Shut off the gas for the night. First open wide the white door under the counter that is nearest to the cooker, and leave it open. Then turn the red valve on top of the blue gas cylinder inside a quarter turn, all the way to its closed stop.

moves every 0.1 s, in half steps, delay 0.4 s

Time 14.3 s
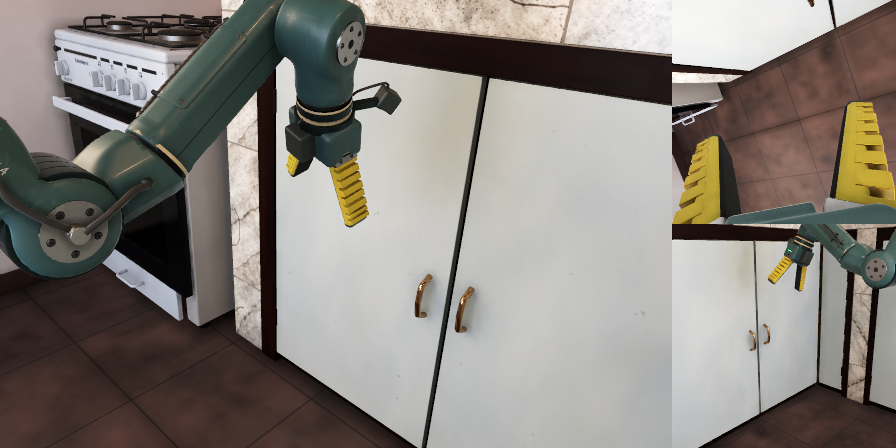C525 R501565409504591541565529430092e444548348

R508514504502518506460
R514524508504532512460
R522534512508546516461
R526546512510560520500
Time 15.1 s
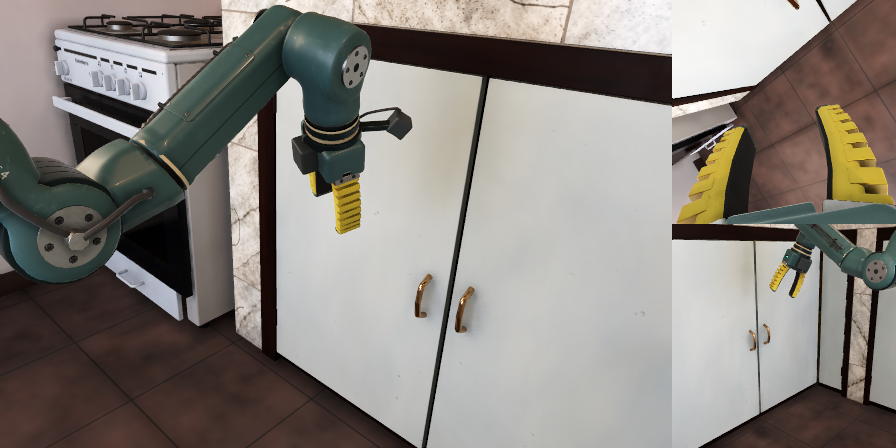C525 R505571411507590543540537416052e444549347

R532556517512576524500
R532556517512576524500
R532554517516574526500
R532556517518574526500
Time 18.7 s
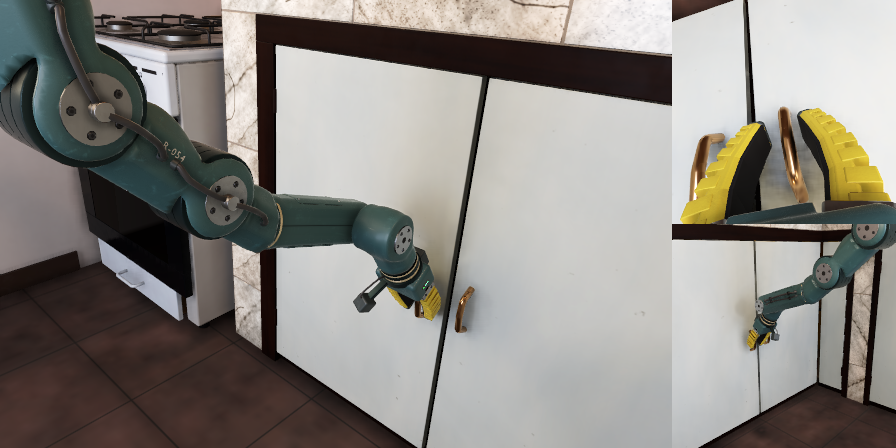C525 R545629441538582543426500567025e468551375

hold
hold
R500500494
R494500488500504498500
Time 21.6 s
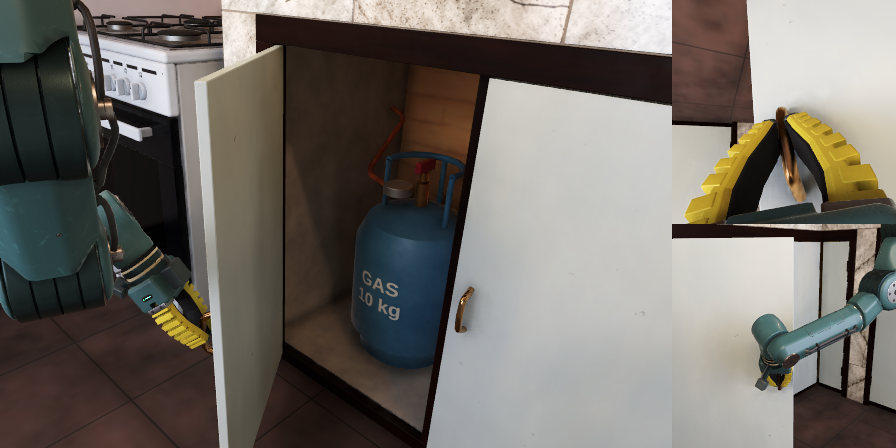C525 R449629414557582490517500599005e438560355

R440502527500518502500
R462502519500512500500
R478502512500508500500
R492502504
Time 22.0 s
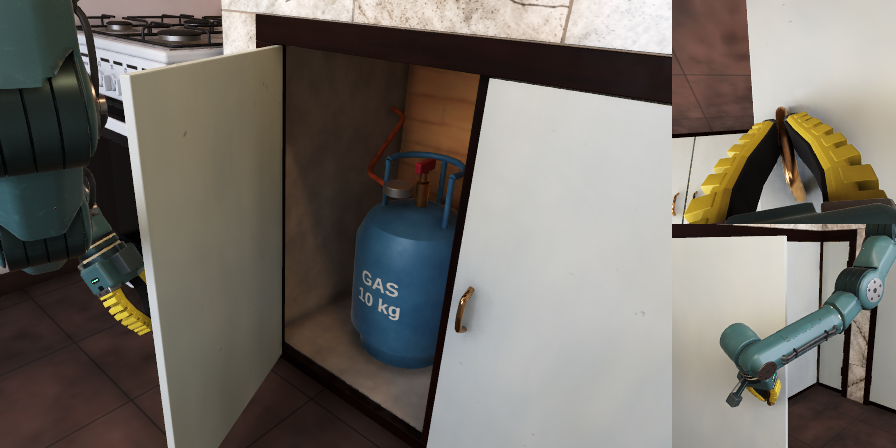C525 R429629421554582479537500593005e425555371

hold
hold
R500502500500500500536
hold
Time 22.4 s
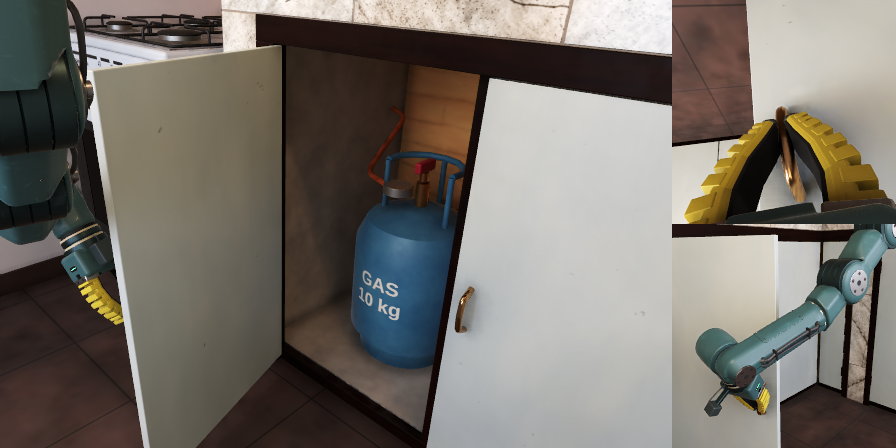C525 R421629425551582474545500589005e420552378

R500500500
hold
hold
hold
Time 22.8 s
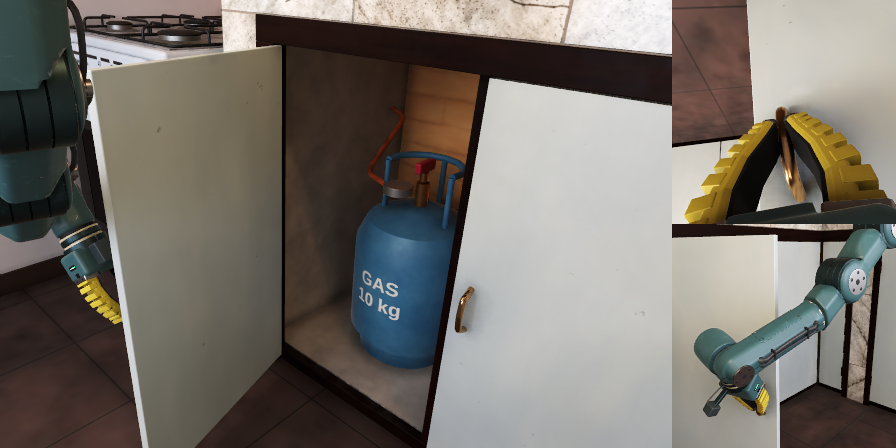C525 R421629425551582474545500589008e419552378

hold
hold
R488496504
R474490506
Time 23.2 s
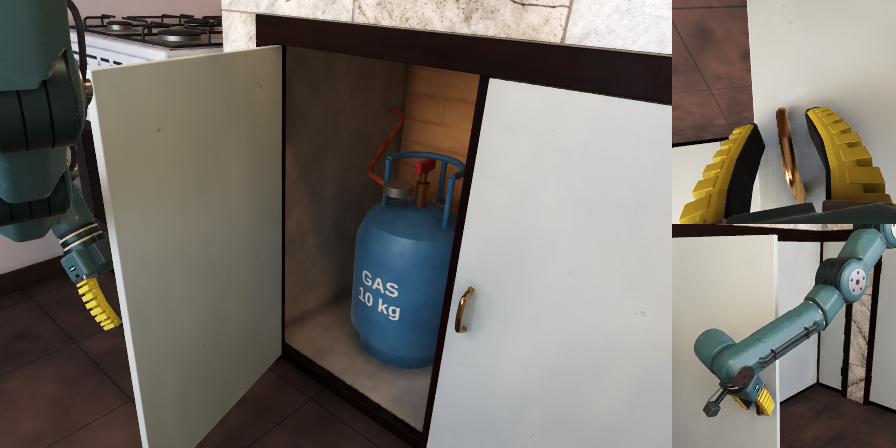C525 R421629425551582474545500589043e419552378

R456480501500494504500
R444474491502488508500
R447474459504476514500
R455476431506464522500
R473478412506456526500
R489480410508450528500
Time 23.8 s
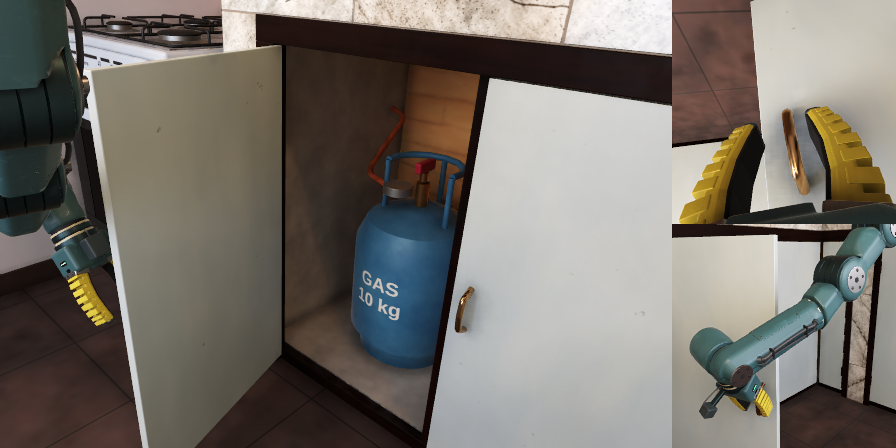C525 R416627426551582475544500590043e417550378

R519480426511446532500
R551482441515444534500
R577482451519444534500
R587482459519444534500
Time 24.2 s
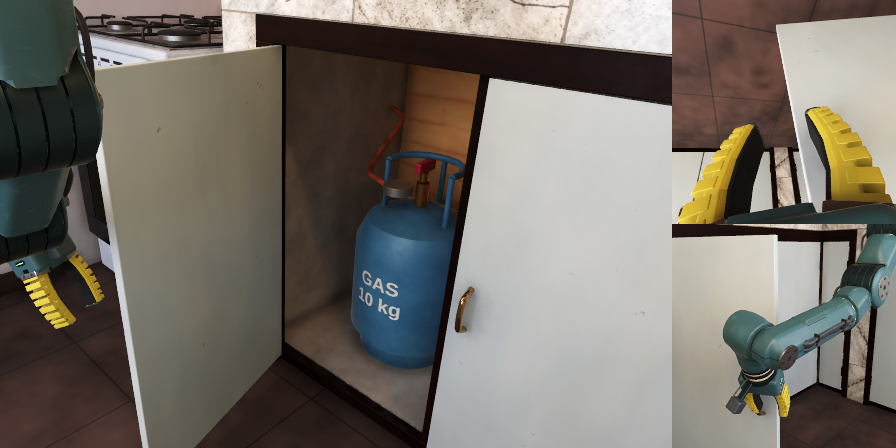C525 R406621411541591493516500599043e431557355

R586480469519444534500
R580480481519446532500e566446365
R564482503520454526500e482474378
R548484527518462520500e409506417
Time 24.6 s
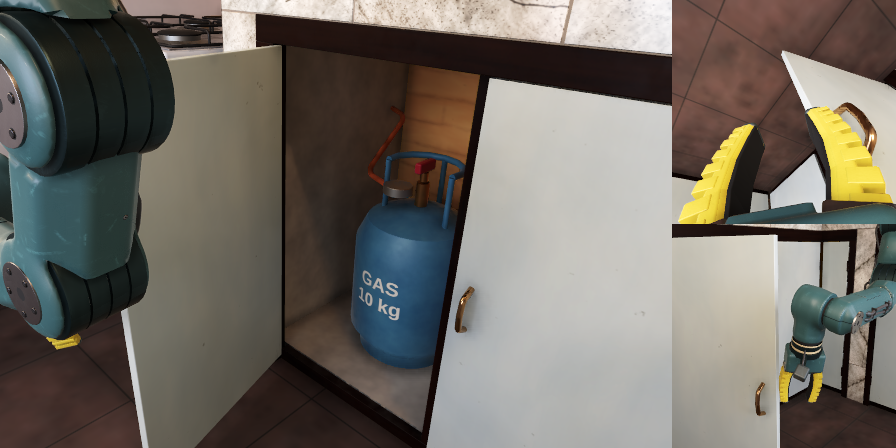C525 R414617400519597515481489598043e455556338

R537484553518466514500e372526470
R539486569518466512500
R533486571516468510500
R515486562512476506500
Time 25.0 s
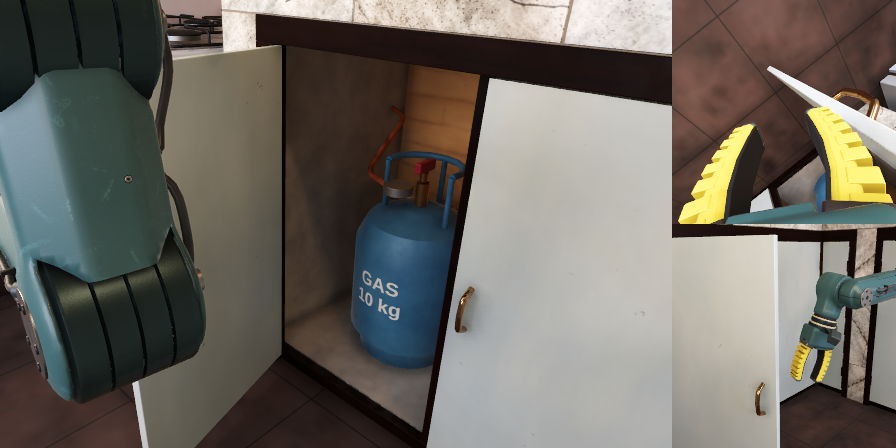C525 R431613396487595529451469581043e468546311

R489488552506486502500
R465492539502494500500
R445494535
R433498533
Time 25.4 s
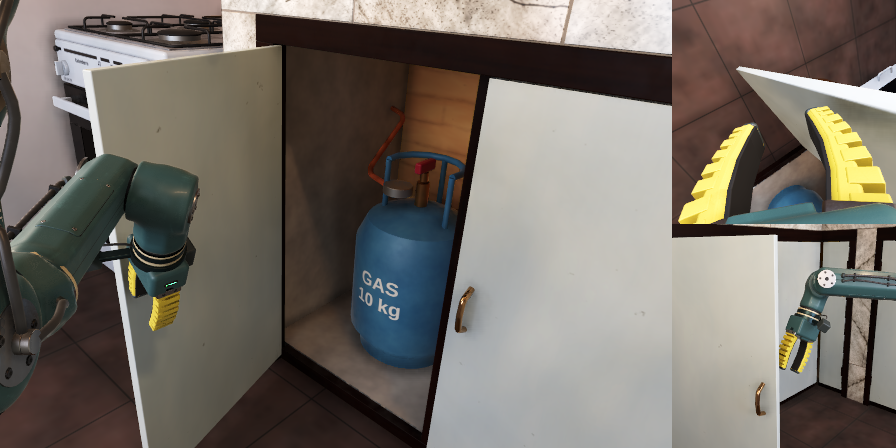C525 R439610408469588536438453563043e443553313

R429498535
R431500535
R435500535
R439500533
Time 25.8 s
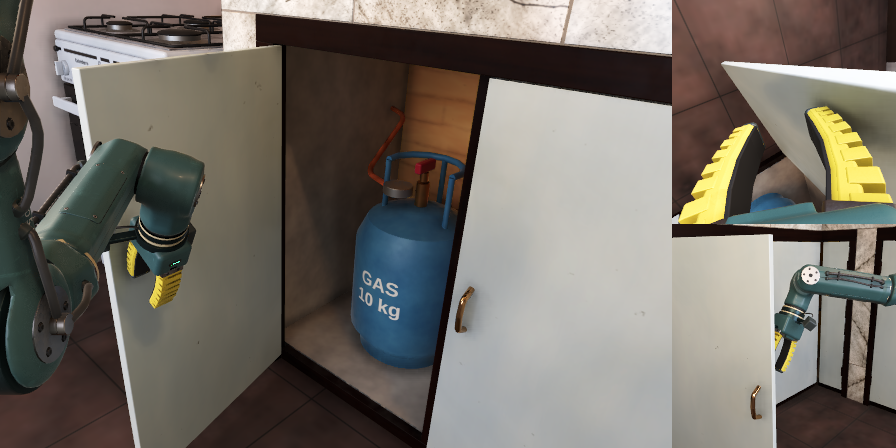C525 R433608418466587536434451557043e445556322

R448500531
R458500527
R470498522
R482498514
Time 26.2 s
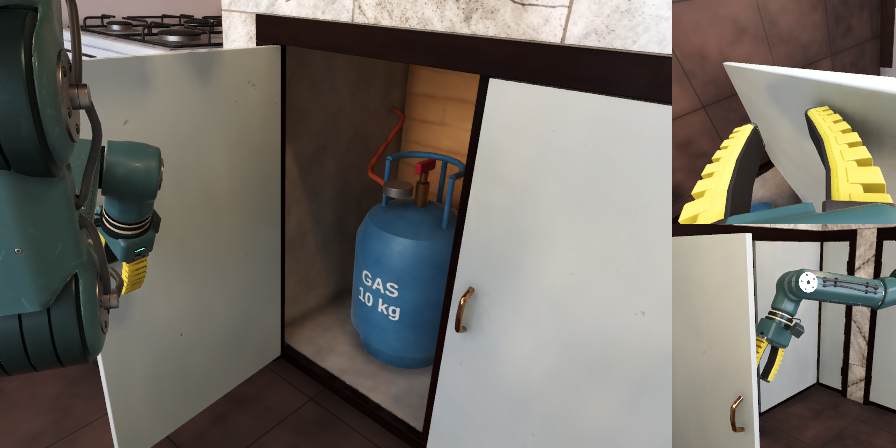C525 R416608426466587536434451557043e449559332

R490500506
hold
R500500500
hold
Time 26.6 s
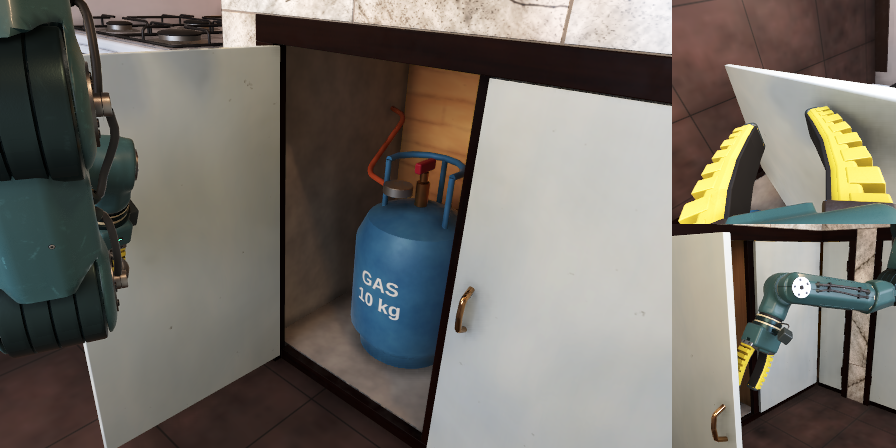C525 R409608432466587536434451557043e447560338

hold
R508498498500500498500
R522494498502500492500
R548488495504502484500
R574482491506504474500
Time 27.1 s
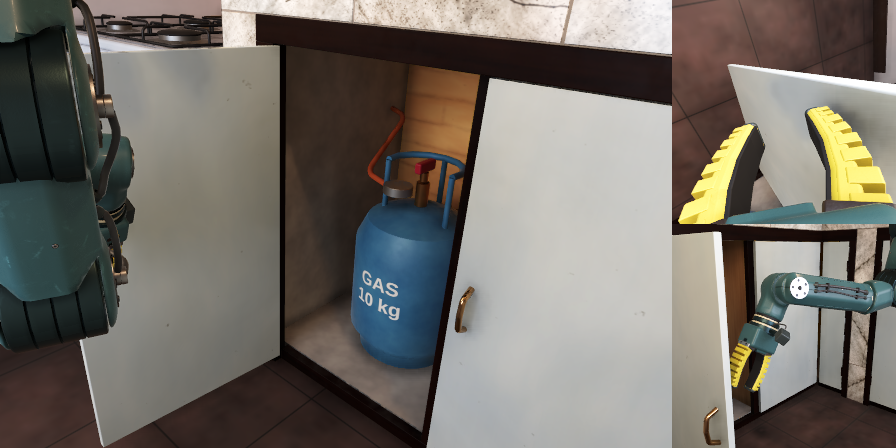C525 R407608432466587536434451557043e447560339

R594478489507504466500
R602474490509504462500
R606472492509506460500
R610472488509506458500
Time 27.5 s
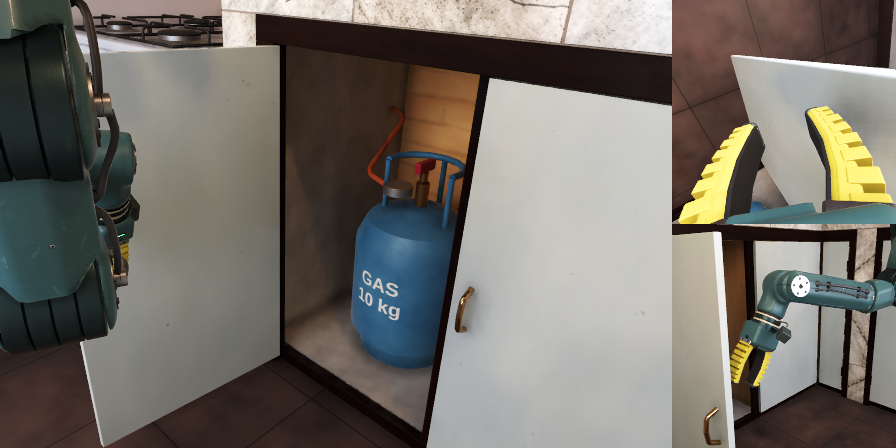C525 R412606432471588538432454557043e447559337

R610470488509506458500
R608470488509506460500
R604472490509506460500
R600474490509504462500
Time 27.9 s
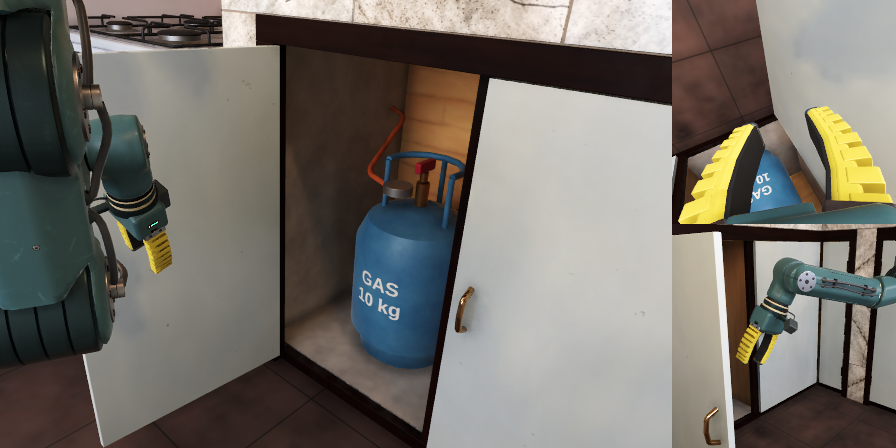C525 R436600429499590544423472557043e449558330

R580478491507504468500
R554486495504504478500
R528492498502502488500
R512496500
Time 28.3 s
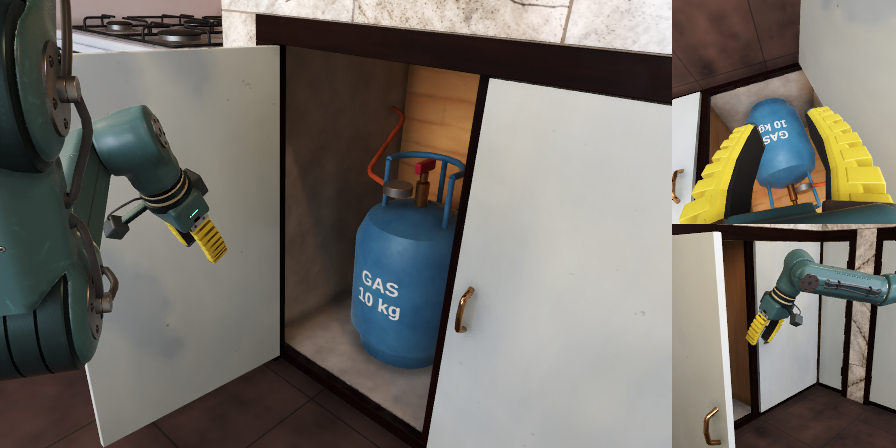C525 R456595427523585548420488559043e449557325

hold
hold
hold
hold
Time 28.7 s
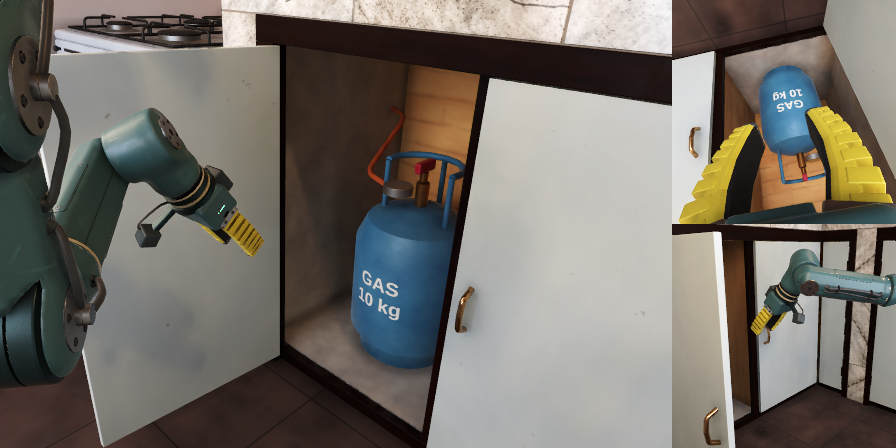C525 R469592425537578550420500560043e447556323

hold
B508500500
B522500500
B537501500
B549501500
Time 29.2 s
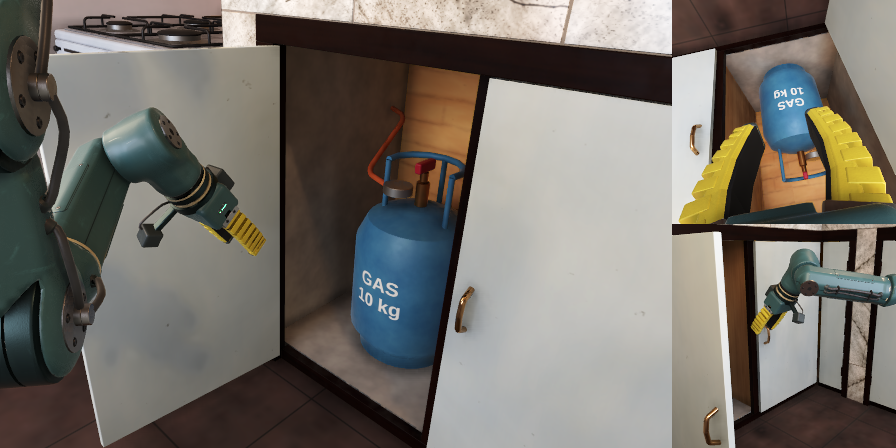C525 R469591425537578550420500560043e447556323

B557500500
B561500500
B561500499
B556500499
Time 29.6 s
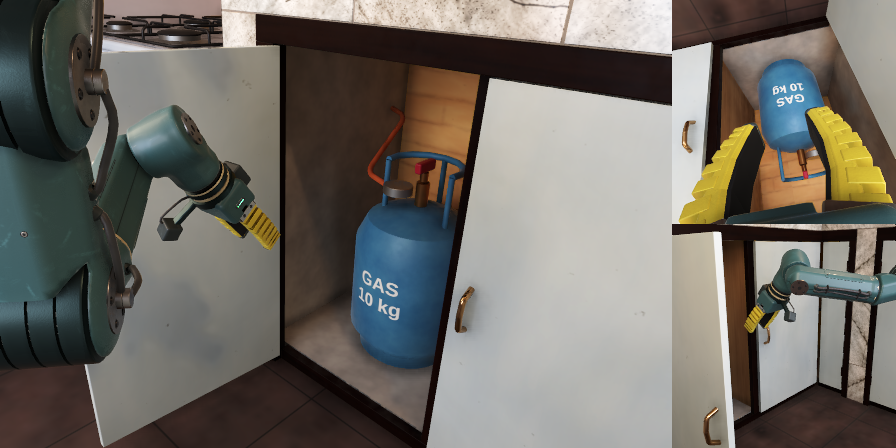C525 R476591433538578550420500560043e452556329

B547500500
R496502496500500500500 B531500500
hold
hold
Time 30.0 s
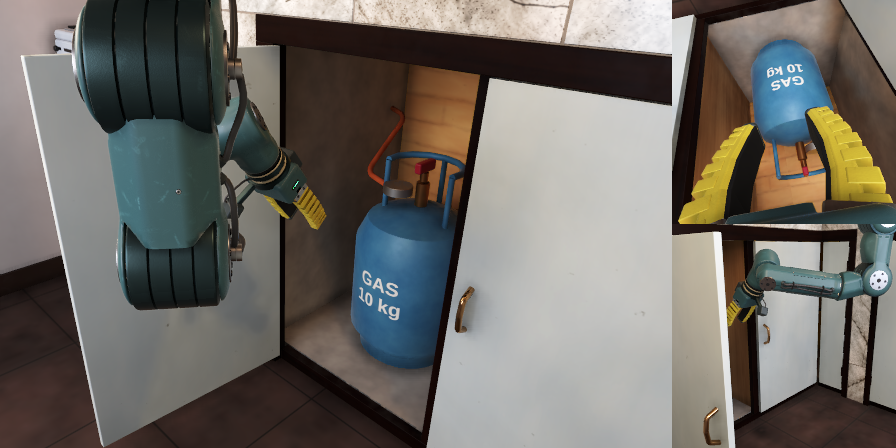C525 R494591453538578550420500560043e469556348

hold
R502498500
hold
hold
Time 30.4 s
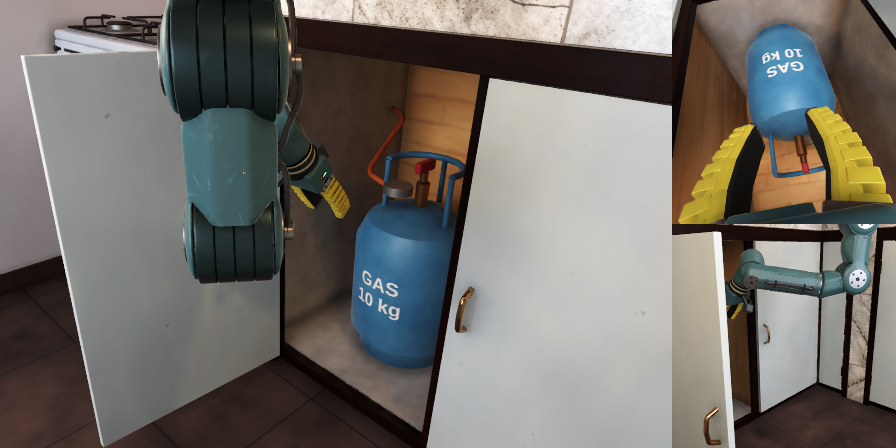C525 R501591461538578550420500560043e479556358

hold
hold
hold
hold
